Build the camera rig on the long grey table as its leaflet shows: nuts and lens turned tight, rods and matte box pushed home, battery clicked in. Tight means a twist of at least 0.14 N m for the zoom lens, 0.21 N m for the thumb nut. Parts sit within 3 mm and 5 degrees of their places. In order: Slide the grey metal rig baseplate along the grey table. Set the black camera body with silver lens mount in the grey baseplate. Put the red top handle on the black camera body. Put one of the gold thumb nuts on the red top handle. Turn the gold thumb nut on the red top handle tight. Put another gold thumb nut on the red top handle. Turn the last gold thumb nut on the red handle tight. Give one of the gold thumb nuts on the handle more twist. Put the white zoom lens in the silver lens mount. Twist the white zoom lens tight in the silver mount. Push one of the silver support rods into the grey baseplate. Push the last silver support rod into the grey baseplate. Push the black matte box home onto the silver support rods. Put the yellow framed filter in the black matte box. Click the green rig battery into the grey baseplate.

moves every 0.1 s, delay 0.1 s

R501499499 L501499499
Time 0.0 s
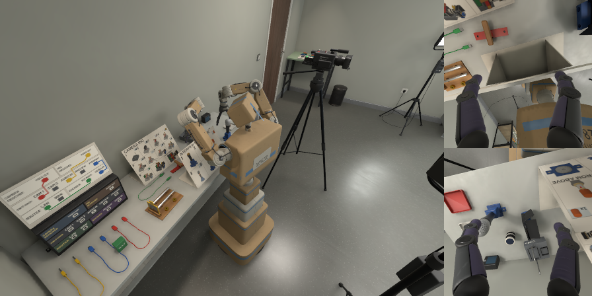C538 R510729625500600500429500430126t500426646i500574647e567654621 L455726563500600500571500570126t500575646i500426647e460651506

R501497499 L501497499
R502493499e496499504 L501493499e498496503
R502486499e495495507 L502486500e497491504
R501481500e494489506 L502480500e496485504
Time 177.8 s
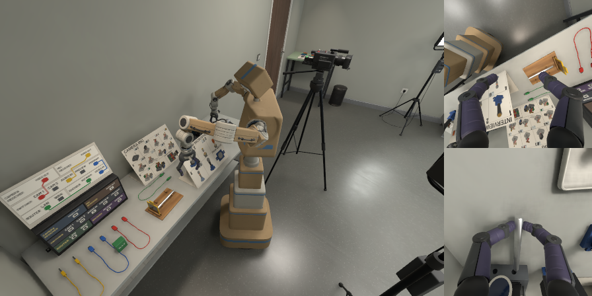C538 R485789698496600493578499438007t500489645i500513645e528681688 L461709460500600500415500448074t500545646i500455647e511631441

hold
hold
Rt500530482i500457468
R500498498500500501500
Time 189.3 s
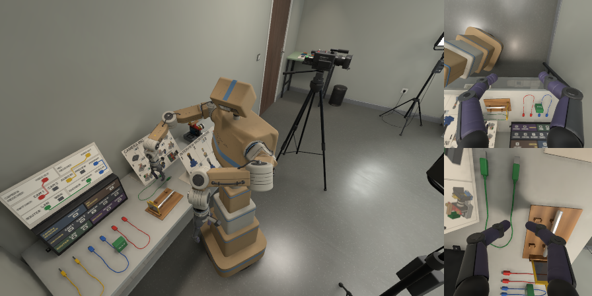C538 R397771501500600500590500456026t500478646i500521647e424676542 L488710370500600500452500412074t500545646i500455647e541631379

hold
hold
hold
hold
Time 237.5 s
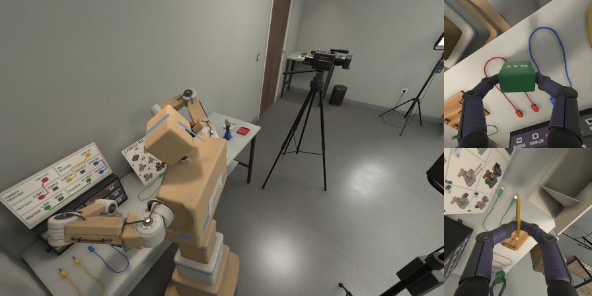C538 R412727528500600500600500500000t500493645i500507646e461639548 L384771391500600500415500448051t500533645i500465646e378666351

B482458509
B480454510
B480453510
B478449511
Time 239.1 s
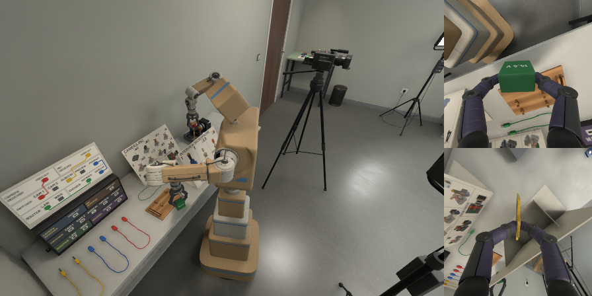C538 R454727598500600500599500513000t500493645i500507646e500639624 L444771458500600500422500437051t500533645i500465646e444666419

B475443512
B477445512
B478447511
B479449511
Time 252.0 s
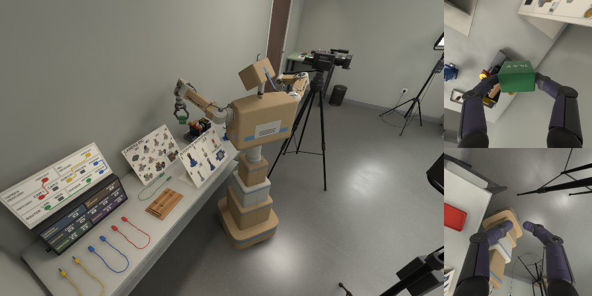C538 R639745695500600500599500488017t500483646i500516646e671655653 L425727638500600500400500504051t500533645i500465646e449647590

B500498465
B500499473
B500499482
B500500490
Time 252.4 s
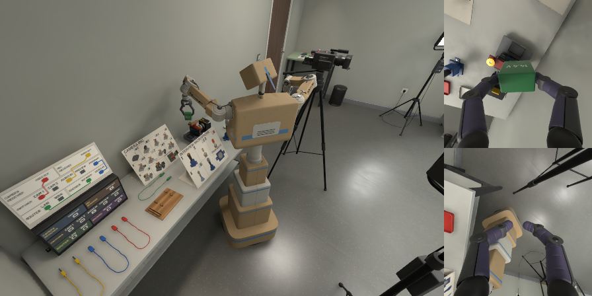C538 R652745688500600500598500479017t500483646i500516646e679655644 L434727651500600500401500513051t500533645i500465646e452647600

hold
hold
hold
hold
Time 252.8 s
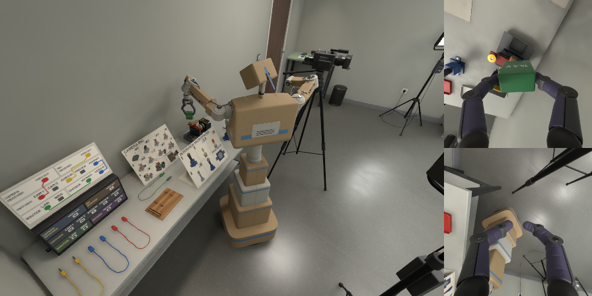C538 R653745687500600500597500477017t500483646i500516646e679655644 L434727653500600500401500514051t500533645i500465646e452647601

L501499497500501500500
L498503492500504500500
L494510485500509500500
L489521475501516500500
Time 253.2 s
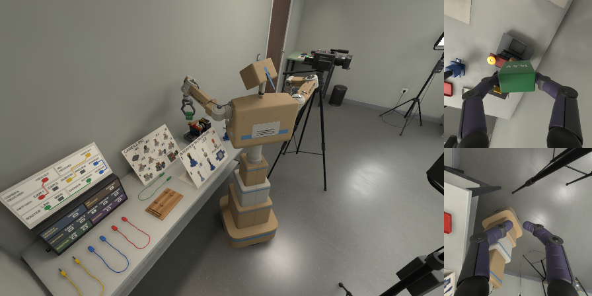C538 R653745687500600500597500478017t500483646i500516646e679655644 L433730650500600500402500520051t500533645i500465646e450647599

L487532469501522500500
L487542470500525500500e478524479
L491547478500524500500e486533491
L499550491500520500500e493538501
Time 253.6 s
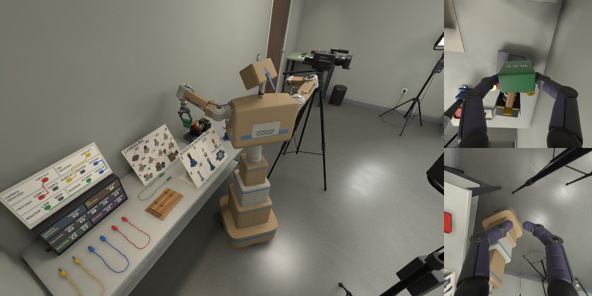C538 R652745687500600500597500478017t500483646i500516646e679655644 L428746640500600500414500551051t500533645i500465646e440656590

L507548504501515500500
L513539513501509500500
L515531516
L511519512501501500500
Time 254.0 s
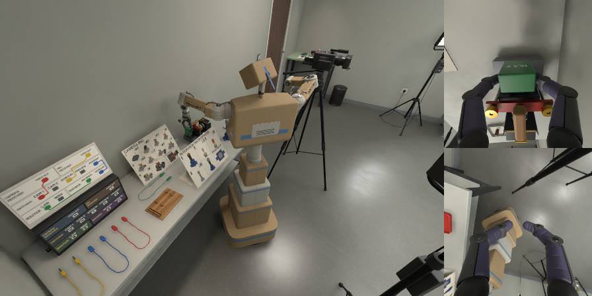C538 R652745687500600500597500478017t500483646i500516646e679655644 L432764644501600501423500563051t500533645i500465646e443668596

L505510505
L501503500
hold
hold
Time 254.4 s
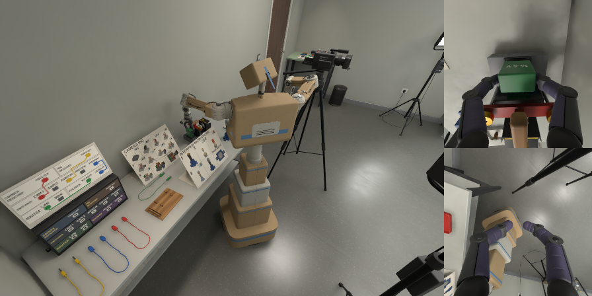C538 R652745687500600500597500478017t500483646i500516646e679655644 L433768645501600501423500563051t500533645i500465646e445670597

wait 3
L501497499
hold
L501497499
L501497499
hold
hold
L500499498
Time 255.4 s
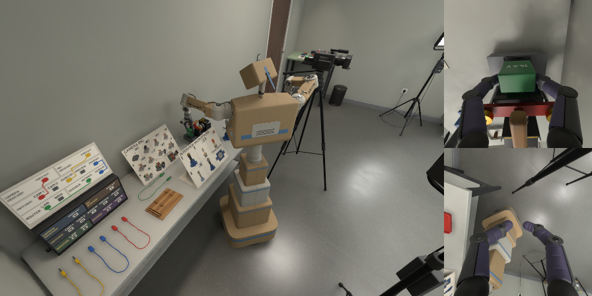C538 R652745687500600500597500478017t500483646i500516646e679655644 L433767646501600501423500563051t500533645i500465646e445670598

L500501498
L501503499
L501504499
L501505498
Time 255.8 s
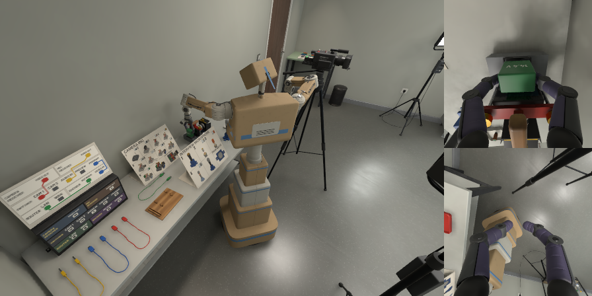C538 R652745687500600500597500478017t500483646i500516646e679655644 L433769646501600501423500563051t500533645i500465646e445671598

L501505498
L501505498
L501506498
L501507498
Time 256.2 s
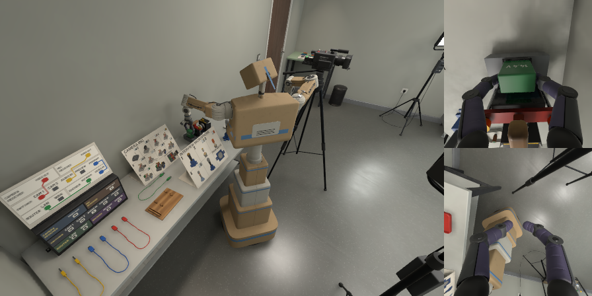C538 R653745687500600500597500478017t500483646i500516646e679655644 L433771646500600502422499563051t500533645i500465646e446673599

L500507498
hold
hold
L501503498
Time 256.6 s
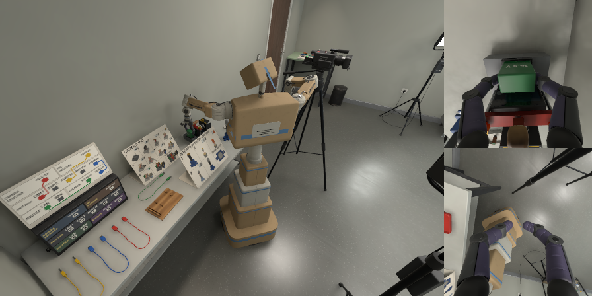C538 R653745687500600500597500478017t500483646i500516646e679655644 L433772646500600501422499563051t500533645i500465646e446674599

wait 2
L501502498
L501501498
L501500498
L501498498
L501497498
Lt500472491i500541485
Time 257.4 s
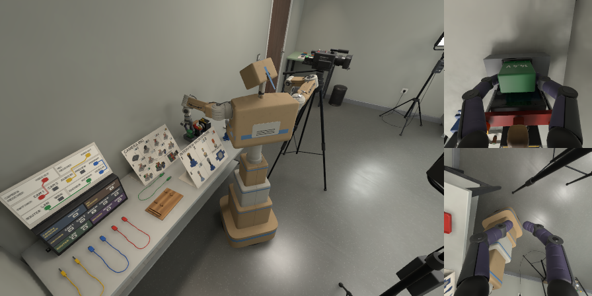C538 R653745687500600500597500478017t500483646i500516646e679655644 L433772646501600501423500563051t500533645i500465646e446673599

Lt500490498i500515497
Lt500501500i500499500
Lt500503500i500497500
Lt500504500i500496500
Lt500507500i500494500
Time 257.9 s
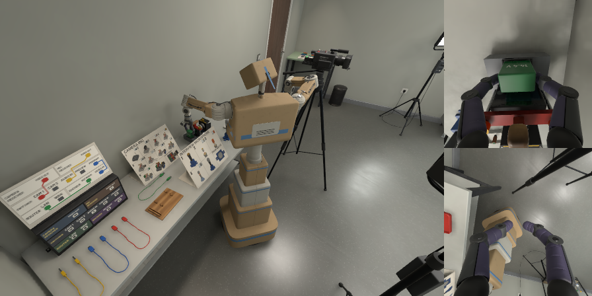C538 R653745687500600500597500478017t500483646i500516646e679655644 L433772646501600501423500563057t500536645i500463646e446673599

Lt500507500
Lt500504500i500498500
L500497498
L500493498t500500501
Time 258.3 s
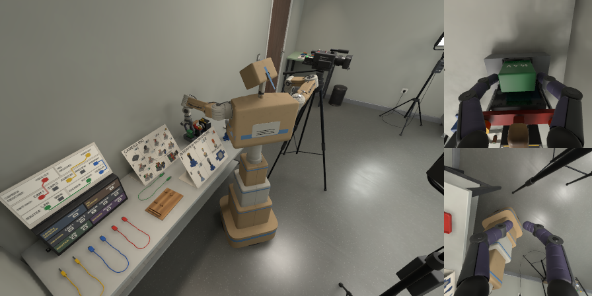C538 R653745687500600500597500478017t500483646i500516646e679655644 L433772646501600501423500563068t500542645i500458646e446673599

L501486498
L500474495
L499463491
L497458480
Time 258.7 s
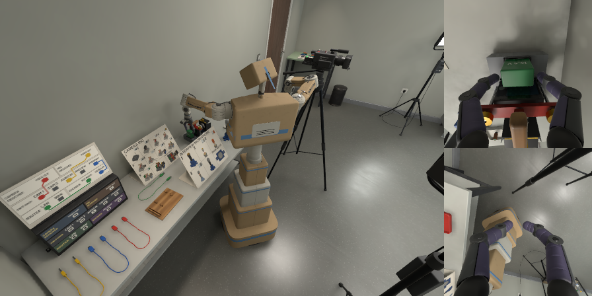C538 R653745687500600500597500478017t500483646i500516646e679655644 L433764645500600502422499563068t500542646i500458646e443667595

L494457468
L492460459
L492464457e484481460
L493472464
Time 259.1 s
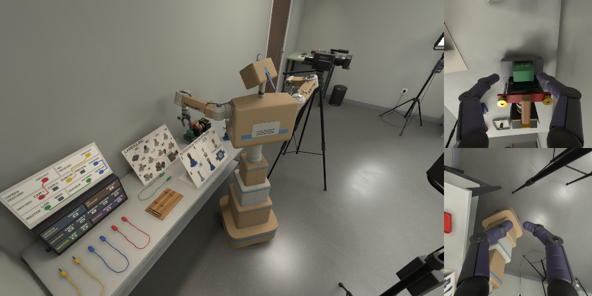C538 R653745687500600500597500478017t500483646i500516646e679655644 L430748632500600502423498563067t500542646i500458646e434658578

L496482474
L498490486
hold
hold
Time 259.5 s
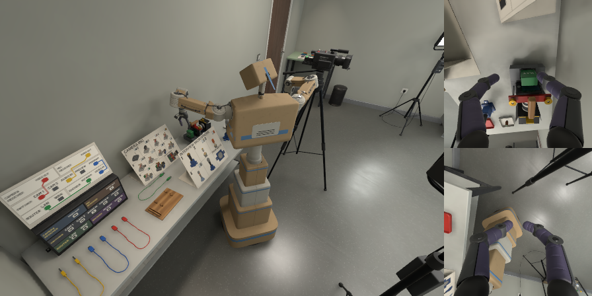C538 R652745687500600500597500478017t500483646i500516646e679655644 L428741624500600502423499563067t500542646i500458646e432656571

hold
hold
hold
hold
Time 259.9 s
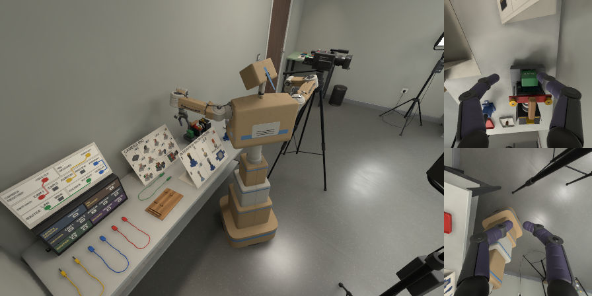C538 R652745687500600500597500478017t500483646i500516646e679655644 L428742624501600501423500563067t500542646i500458646e432656572

hold
hold
hold
hold
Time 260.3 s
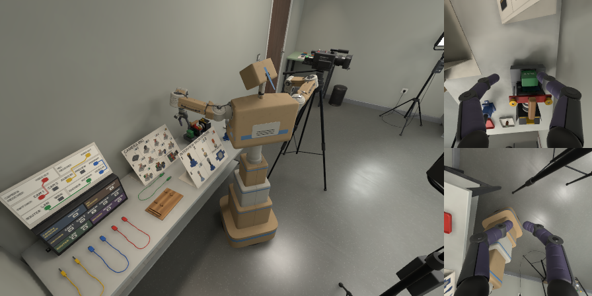C538 R652745687500600500597500478017t500483646i500516646e679655644 L428742624501600501423500563067t500542646i500458646e432656572

hold
hold
hold
hold
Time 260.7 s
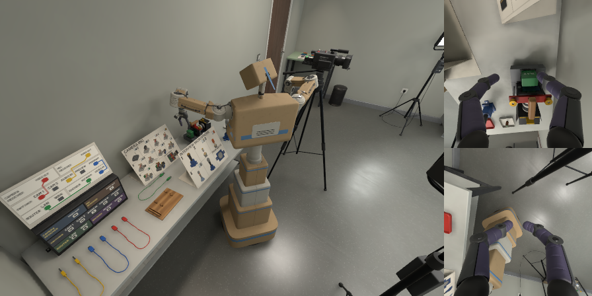C538 R652745687500600500597500478017t500483646i500516646e679655644 L428742624501600501423500563067t500542646i500458646e432656572

done
